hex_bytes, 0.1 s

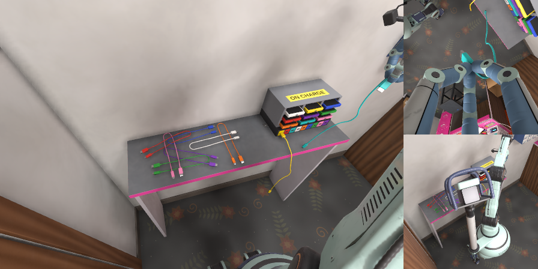R 481 252 400, -1 100 -1, 84 1 55, 0, tips 0 -7 146, 10 4 147, -7 2 145. Base. Head -15 50. Camera 1525, 0 77 64, 100 0 0

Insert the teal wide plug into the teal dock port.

7EE80288E7EE7FB967FFF800800800800800800800800800800800800800800
